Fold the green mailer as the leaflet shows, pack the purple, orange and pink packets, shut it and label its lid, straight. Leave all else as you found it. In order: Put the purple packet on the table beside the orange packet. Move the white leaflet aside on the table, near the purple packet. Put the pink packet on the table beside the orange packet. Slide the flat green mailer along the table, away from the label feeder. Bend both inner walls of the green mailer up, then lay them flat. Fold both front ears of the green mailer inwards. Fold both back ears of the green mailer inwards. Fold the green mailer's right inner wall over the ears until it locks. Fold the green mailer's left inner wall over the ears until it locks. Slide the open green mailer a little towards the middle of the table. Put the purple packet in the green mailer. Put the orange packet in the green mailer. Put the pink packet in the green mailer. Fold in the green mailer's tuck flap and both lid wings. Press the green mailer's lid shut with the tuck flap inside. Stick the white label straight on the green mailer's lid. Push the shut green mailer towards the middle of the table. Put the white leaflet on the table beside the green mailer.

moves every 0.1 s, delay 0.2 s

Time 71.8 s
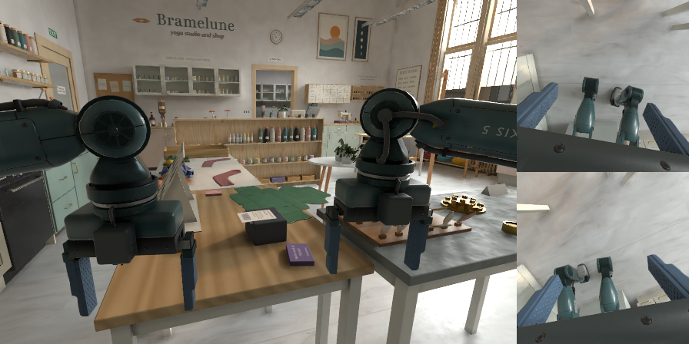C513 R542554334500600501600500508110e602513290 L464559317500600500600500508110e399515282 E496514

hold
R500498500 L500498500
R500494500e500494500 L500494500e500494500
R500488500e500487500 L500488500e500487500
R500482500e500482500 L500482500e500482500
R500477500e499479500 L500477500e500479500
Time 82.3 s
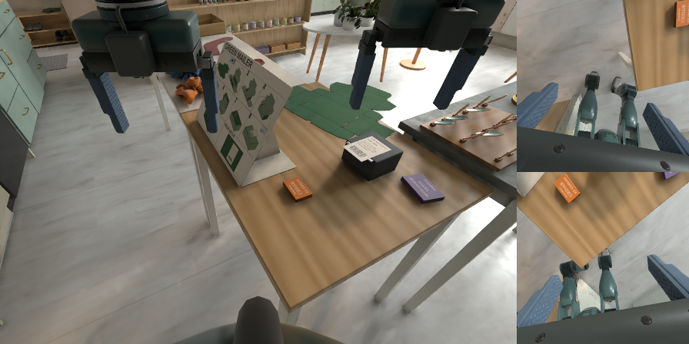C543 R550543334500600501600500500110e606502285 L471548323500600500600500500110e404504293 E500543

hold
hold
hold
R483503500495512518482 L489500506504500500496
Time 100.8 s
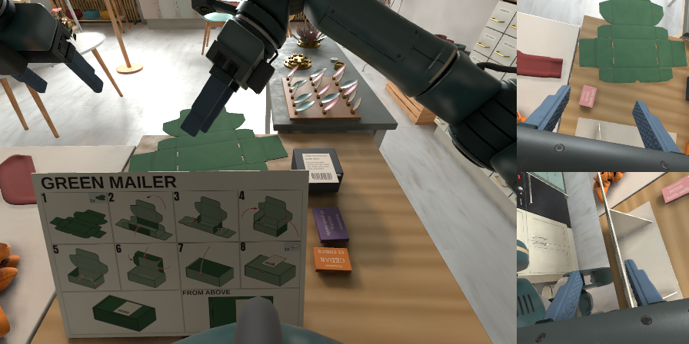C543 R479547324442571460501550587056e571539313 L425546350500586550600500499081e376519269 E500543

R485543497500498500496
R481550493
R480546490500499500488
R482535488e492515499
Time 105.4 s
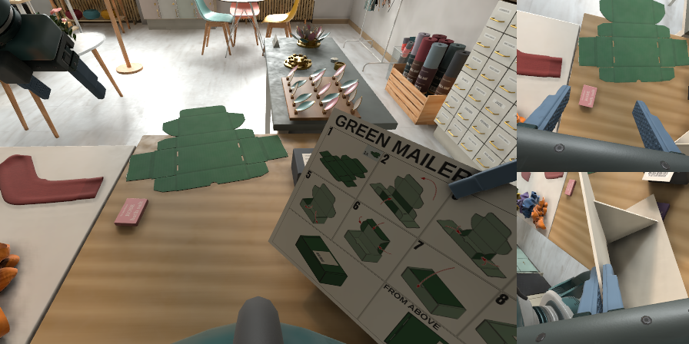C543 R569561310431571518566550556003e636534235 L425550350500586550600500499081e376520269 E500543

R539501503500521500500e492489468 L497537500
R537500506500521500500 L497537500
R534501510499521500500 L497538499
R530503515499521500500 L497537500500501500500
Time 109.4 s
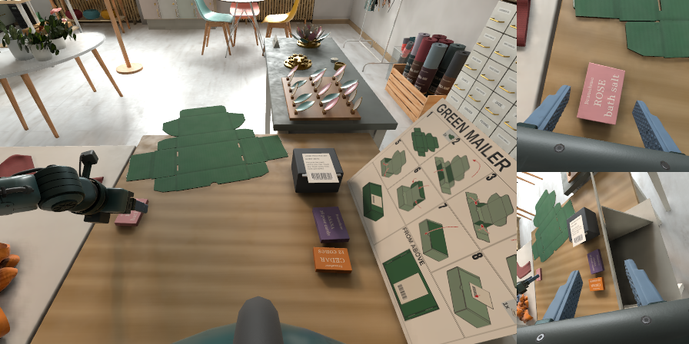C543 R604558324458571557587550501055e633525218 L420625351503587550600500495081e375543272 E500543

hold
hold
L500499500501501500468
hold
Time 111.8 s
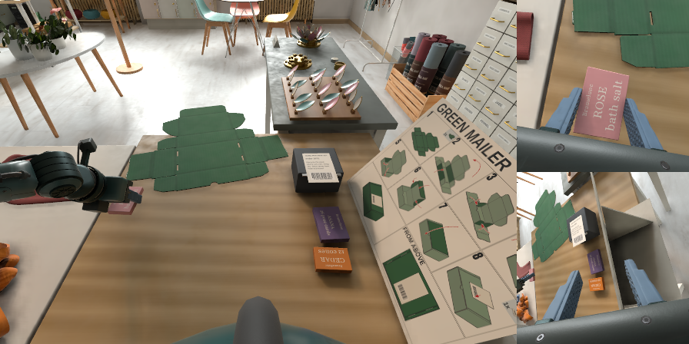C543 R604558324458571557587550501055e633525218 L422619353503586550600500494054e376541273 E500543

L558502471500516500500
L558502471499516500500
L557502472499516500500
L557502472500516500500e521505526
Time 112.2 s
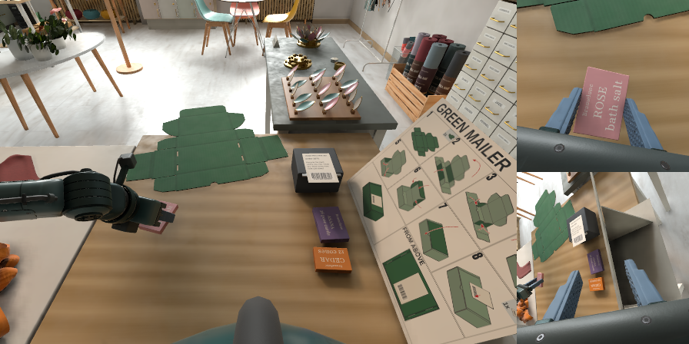C543 R604558324458571557587550501055e633525218 L447620340515586548595500470054e379542278 E500543

L557502471500517500500e525505528
L557502470500517500500e529507529
L556502470500516500500e533509529
L557501471500516500500e538509529
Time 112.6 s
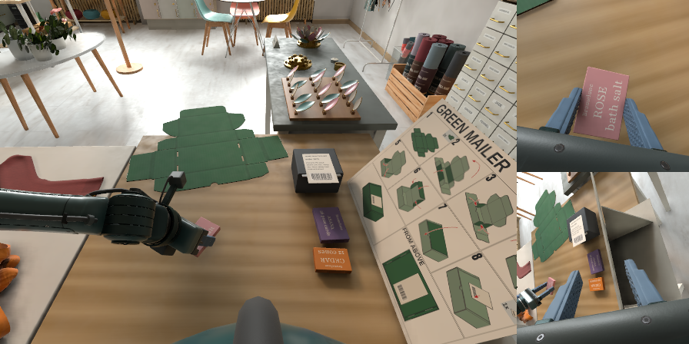C543 R604559324458571557587550501055e633525218 L472620327526587542585500447054e388545289 E500543

L557501471500516500500e542511527
L556502471500516500500e545509525
L557502471500516500500e549508523
L556501470499516500500e551509518
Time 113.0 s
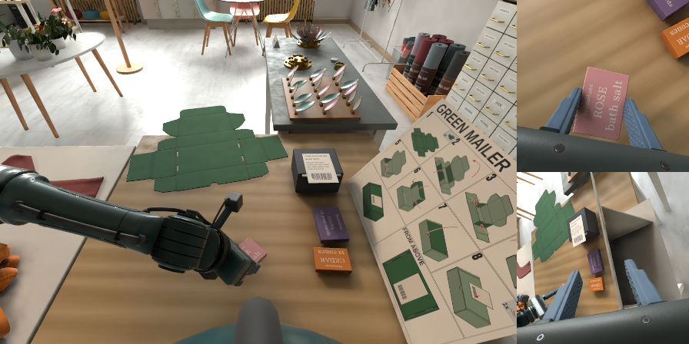C543 R604559324458571557587550501055e633525218 L498621314536587535569500428054e405549302 E500543

L556501470499516500500e552508514
L556501470500516499500e554505510
L556501470500517499500e555503506
L556501470500517500500
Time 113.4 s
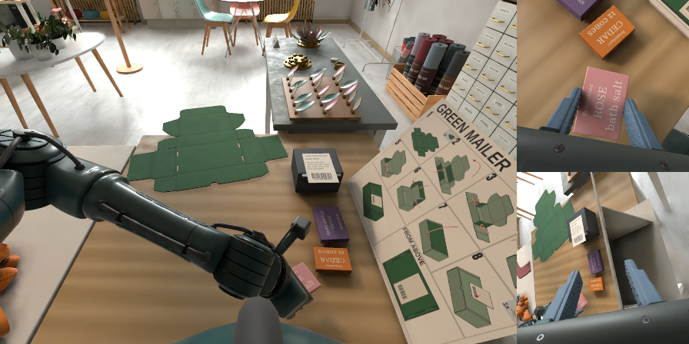C543 R604558324458571557587550501055e633525218 L522622301543587525550500413054e428553311 E500543

L552503472500515500500
L532508482500509499500
L509514495
L499518501
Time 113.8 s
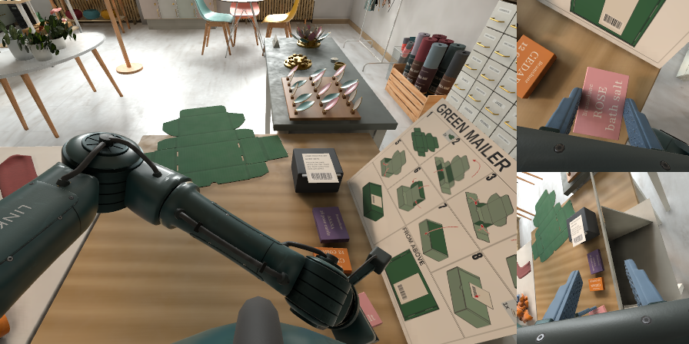C543 R604559324458571557587550501055e632525218 L545623289548587514528500404054e452555312 E500543

L499517501500500500519
L499510501
L499503500
hold
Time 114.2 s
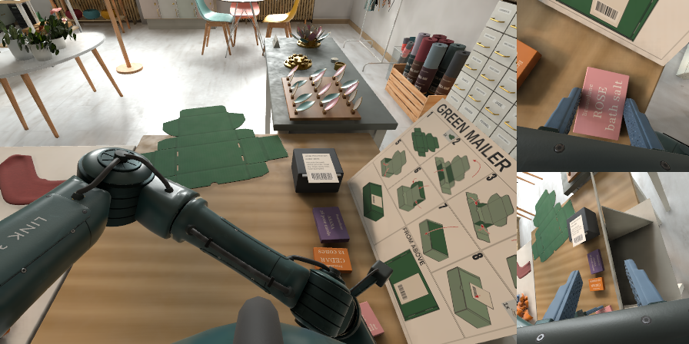C543 R604558324458571557587550501055e633525218 L546630289548586514527500404058e454560310 E500543

hold
hold
L498499499
L485481501500497500500e488486505
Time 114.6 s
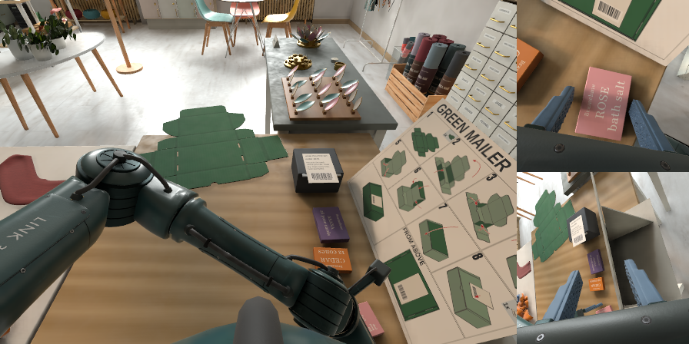C543 R604559324458571557587550501055e633525218 L546630289549586514527500404072e454560310 E500543

L470464509500493500504e470474509
L461472528500486500500e460479506
L459489547501480500500e457490501
L460498556502477499500e458497497
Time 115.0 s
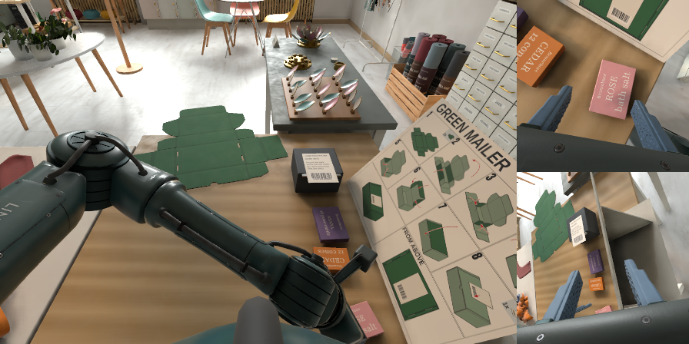C543 R604558324458571557587550501055e633525218 L537620292548586517534500406077e447554312 E500543

L461501557502476499505e463498495
L461502557501476499500
L460502557501476499503
L460502556502476499500
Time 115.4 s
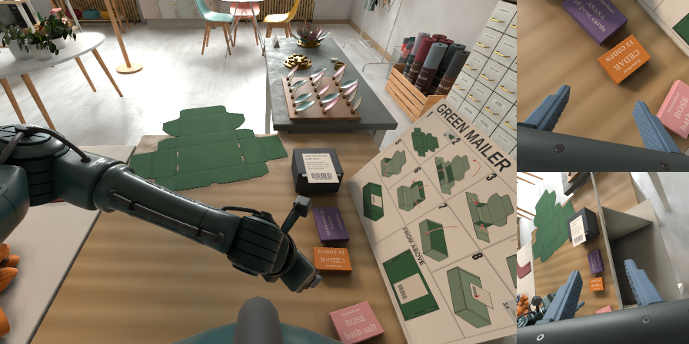C543 R604558324458571557587550501055e633525218 L520620316539585534565501424082e429552311 E500543

L460502556502476500503e481499494
L460502556501476500500e487497496
L460501556501476499503e491498497
L460501555502476499500e495501498
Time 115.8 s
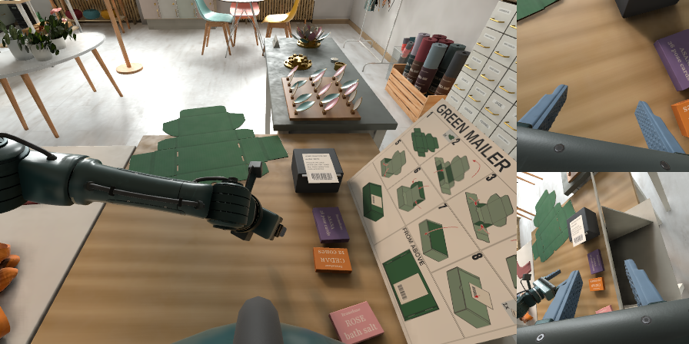C543 R604559324458571557587550501055e633525218 L502621341524584548588502452088e418552308 E500543

L460501554502476499500e499503499
L460502553502476499500e504503501
L460501554502476499505e509503503
L461501553502476499500e515505505
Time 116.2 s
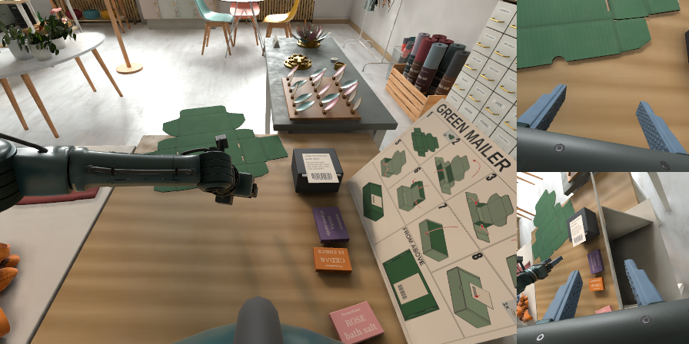C543 R604558324458571557587550501055e633525218 L484622366506583555599501487091e415552307 E500543

L463502549501478499500e519505506
L478501530501487499500e513502504
L493499510501496500500
L501499500
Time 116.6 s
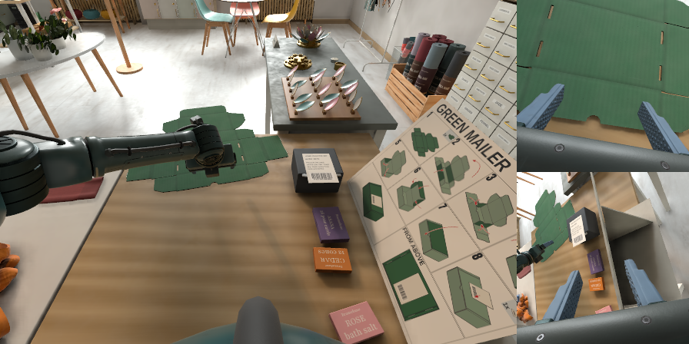C543 R604559324458571557587550501055e633525218 L467623388488582556598500521096e421554309 E500543

hold
hold
hold
hold
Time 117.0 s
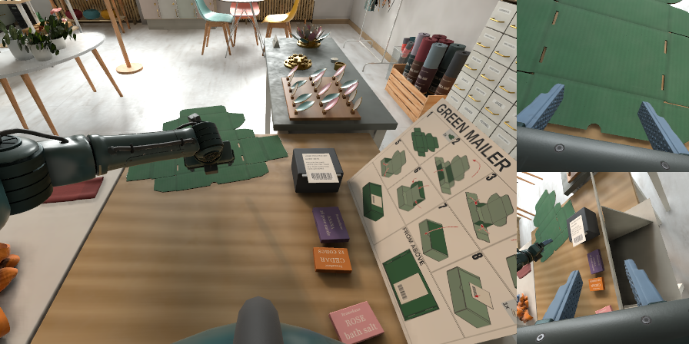C543 R604558324458571557587550501055e633525218 L467622388487582556597500523096e422554309 E500543

L501500500
hold
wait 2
L500511502
L500521504
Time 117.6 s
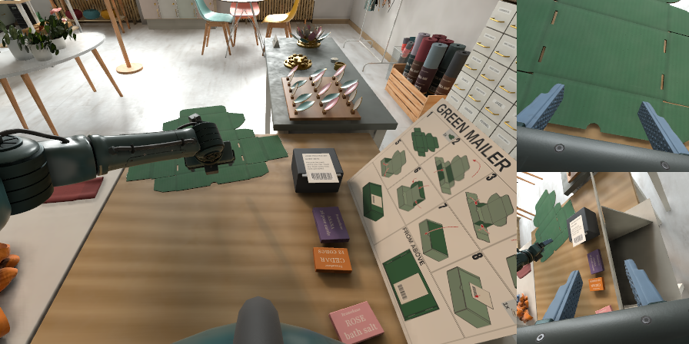C543 R604558324458571557587550501055e633525218 L467622388487582556597500522096e422554309 E500543

L500523503
L500519501
L500512500
R497498502500501501497 L499510499
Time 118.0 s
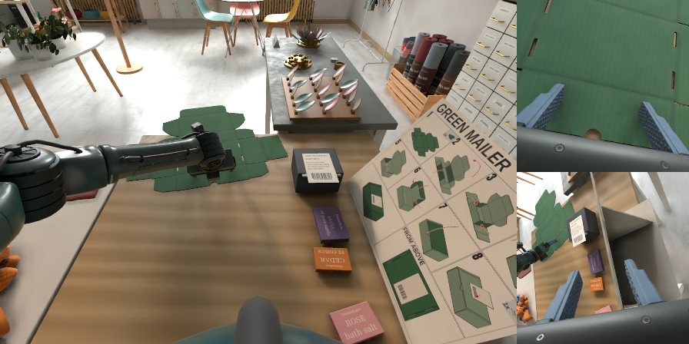C543 R604558324458571557587550501055e633525218 L467630390487582556597500522096e425558309 E500543

R484489507496507504500 L496510496
R471478512493513507500 L492510493499502499500
R465478519492516508500 L489510491
R465484526492517509500 L486510488498502500500
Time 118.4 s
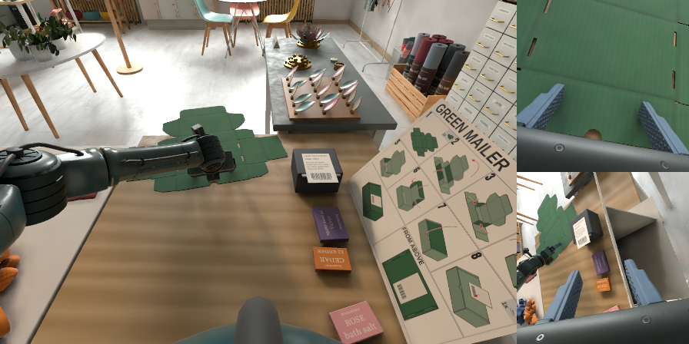C543 R599555325459571557584553493055e633525220 L467630390487581558598500522095e425559309 E500543

R470494534492517509494 L486510478497504499500
R474501540492517509491e497550571 L486511467496505499500e469497489
R475505542492516509500 L488511460495505499500e470496488
R476507542493515508497 L491512458494505499500e473499487
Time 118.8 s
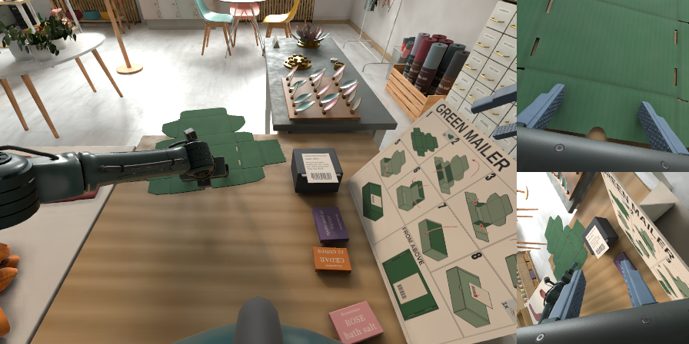C543 R585550337464574557571561466043e636536240 L463630383491581558599500515095e417558306 E500543

R476509542493515507500 L494512456494505499500e474498486
R476508541493515507500 L496512456494504499500
R476508541493515508500 L496512457494503500500
R477509541493515508495 L497513456493503500500
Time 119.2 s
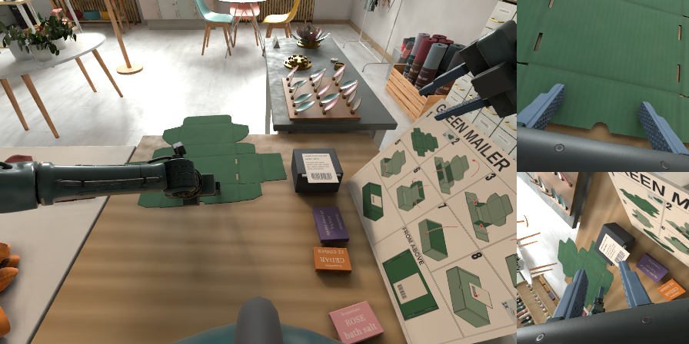C542 R575553356468576556553564444040e628550268 L460630367496583556600500507096e405555301 E500543

R477509541493515508500 L498513455493502500500
R476508541493515508497 L500513454493501500500e489502491
R476509542493515508500 L501513453493501500500
R477509542493515507500 L500514454492501500500
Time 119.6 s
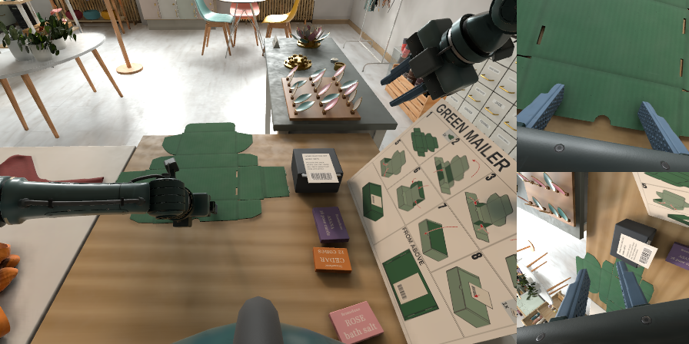C543 R565556373471579554531561427033e615553287 L460630351498585553600500503096e397555296 E500543

R477509541493515507500 L500514454492500500500
R500500501500500500500 L500500511501500500500e503499503
hold
R499502503499500500497
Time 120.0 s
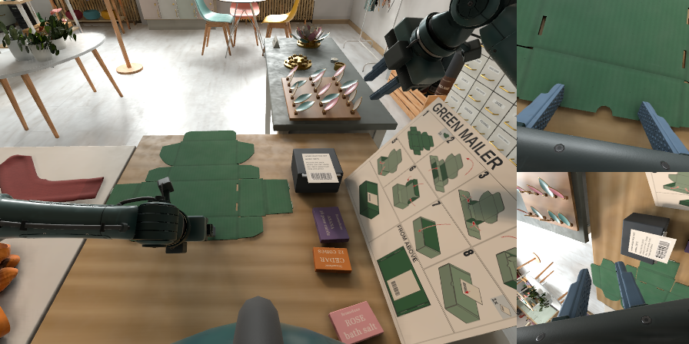C542 R560557381472580553521559422032e607553295 L461630337499587549600500502096e393556293 E500543

hold
hold
R500500501e503496498
Re507489496
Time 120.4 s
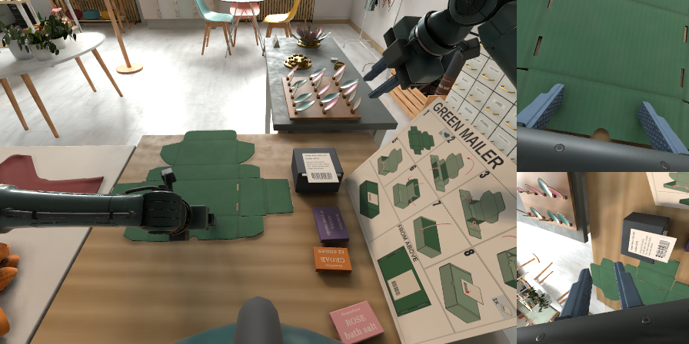C543 R560557381472580553521559422029e606552296 L461629344499586551600500502096e395555294 E500543

Re511481494
Re511481493
Re509481494
R500501500e509480493
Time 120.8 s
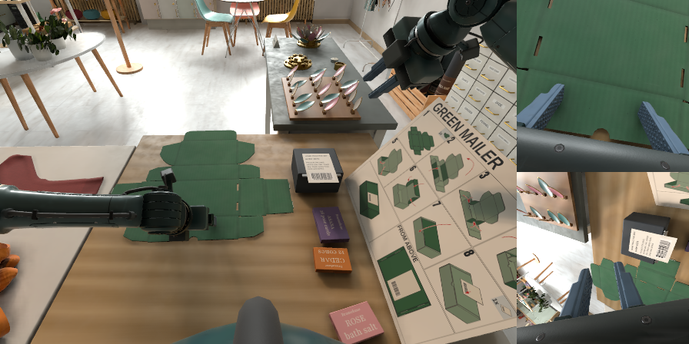C543 R560557381472580553521559422029e609548294 L461629344499586551600500502096e395555294 E500543

Re508480494
Re506480494 Le500500500
Re505480494
Re504479494
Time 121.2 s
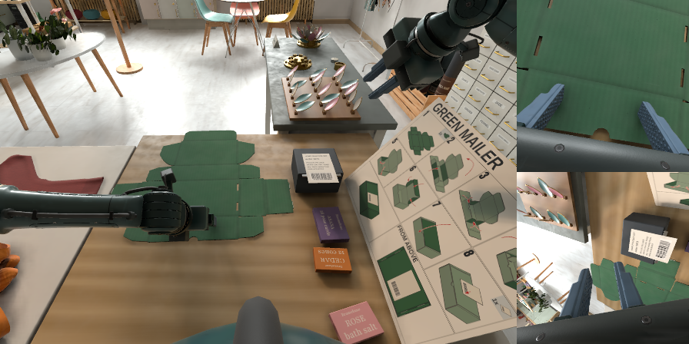C543 R560558381472580553521559422029e613539292 L461630343499586551600500502096e395555294 E500543

Re502484496
hold
hold
hold
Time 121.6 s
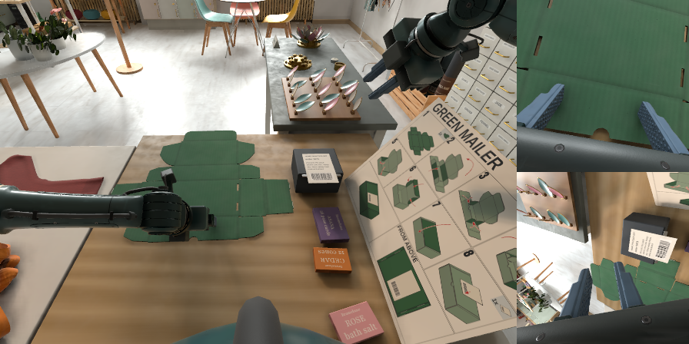C543 R560558381472580553521559422029e614531290 L461630343499586551600500502096e395555294 E500543

L499506504499499500500
L499510507499498500500
L499511505
R500502502 L499511500
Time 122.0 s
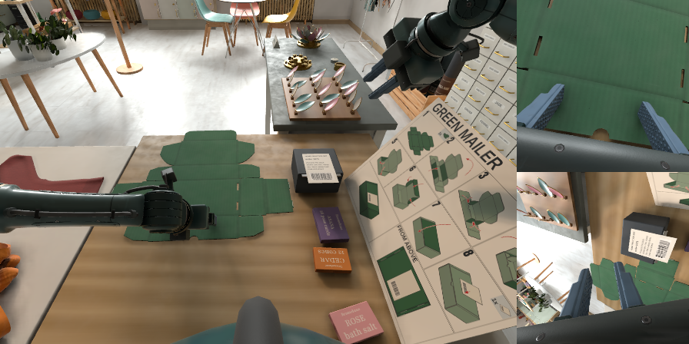C542 R560557381472580553521559422029e614531290 L461630345499586551600500503096e395555295 E500543

L499511487497500500500
L499511471495501500500
L499512458494501500500
L499512455493501500500e493505492
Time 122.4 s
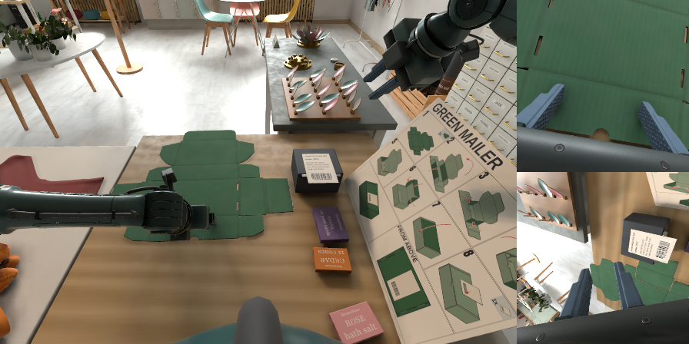C543 R560558381472580553521559422029e614531290 L461630343498586551600500503096e395556294 E500543

L500513455492501500500e495504494
L500513458492500500500e496505495
L499511470493500500500
L499506485
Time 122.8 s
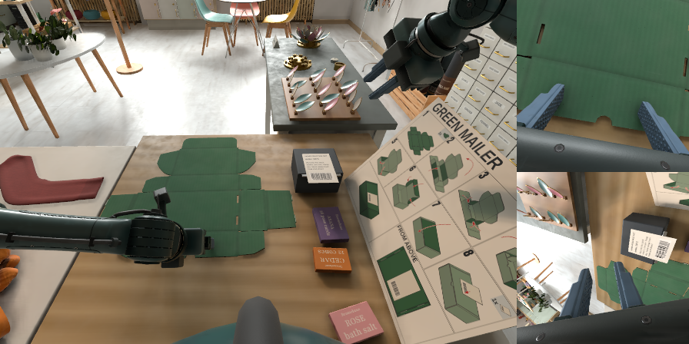C543 R560558381472580553521559422029e614531290 L461629327500588547600500502096e392556291 E500543

L499486492497500500500
L499466497500500500500
L500469500
hold
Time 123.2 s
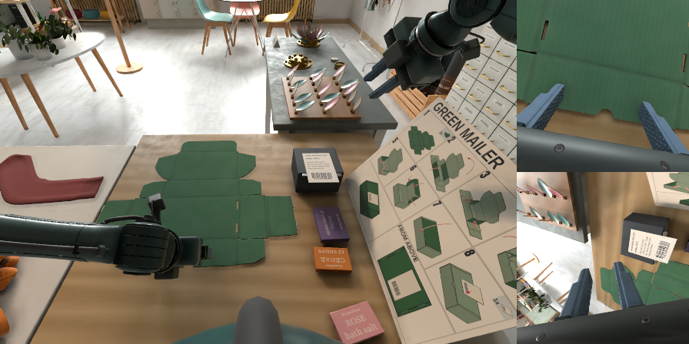C543 R560557381472580553521559422029e614530290 L461625321500589545600500502096e390555290 E500543

L500499500500500500500
hold
hold
B496504500
B488510501
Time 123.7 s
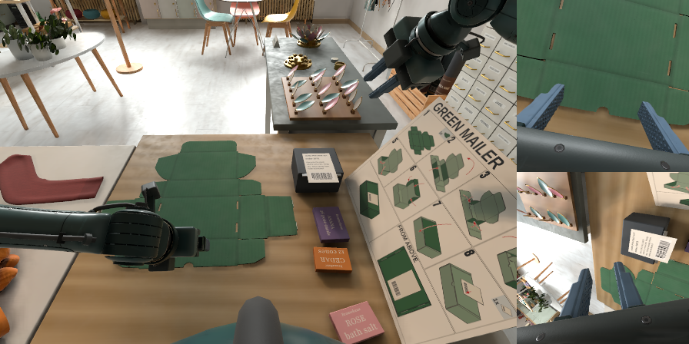C543 R560557381472580553521559422029e614530290 L461619321500589545600500502096e389552289 E500543

B479516501
L499500499 B471522501
B465527502
B460531502
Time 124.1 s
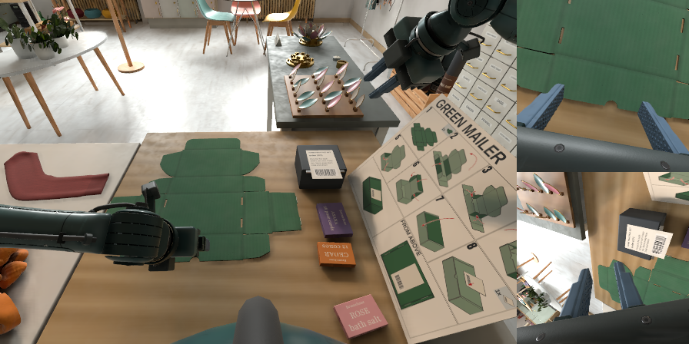C543 R560558381472580553521559422029e614530289 L461619321499589545600500502096e389552289 E500543

B458533502
B457534502
B459532502
B462530502
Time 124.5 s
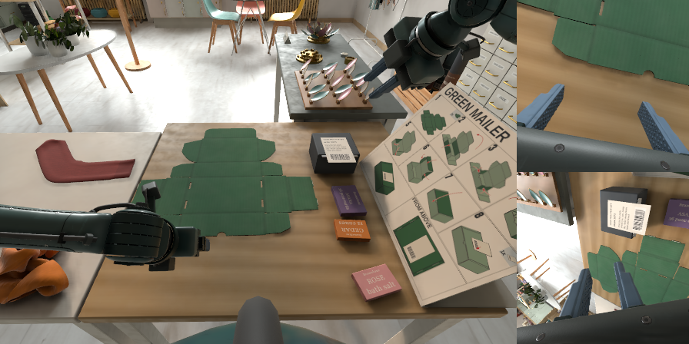C543 R560557381472580553521559422029e614530290 L461619321500589545600500502096e389552289 E500543

B466526502
B472522501
B480516501
B488509500
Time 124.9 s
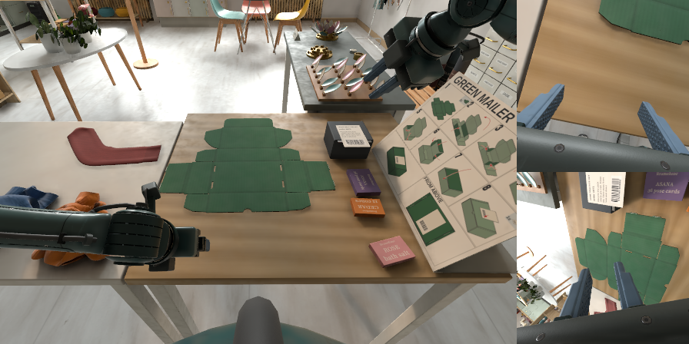C543 R560557381472580553521559422029e614530290 L461619322500589545600499502096e389552289 E500543

hold
L501500501500500501500
hold
hold
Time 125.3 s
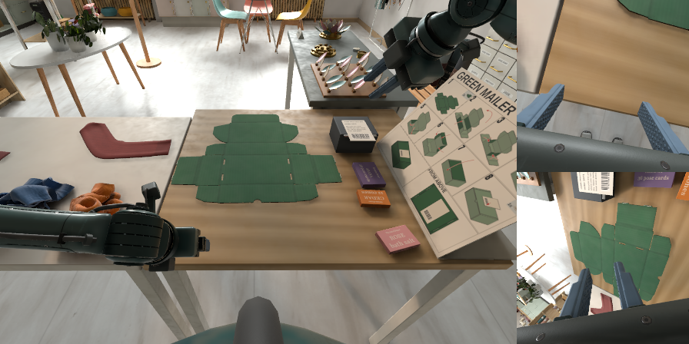C542 R560557381472580553521559422029e614531290 L461619322500589545600499502096e389552289 E500543

hold
hold
hold
R496519507500501501500 L497500525499489491489
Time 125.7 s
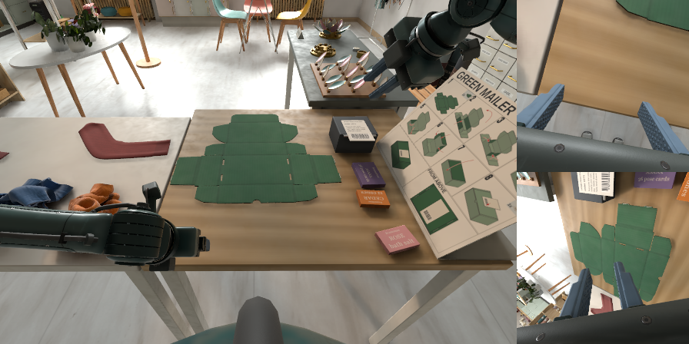C543 R560557381472580553521559422029e614530290 L461619322499589545600500502096e389552290 E500543

R492538515499503502500 L493499550499477482478
R491546518499504502500 L491499560498473478500e496499496
R491544518500504502500 L491498560498473477479
R492543516500503502500 L491497559499473478500
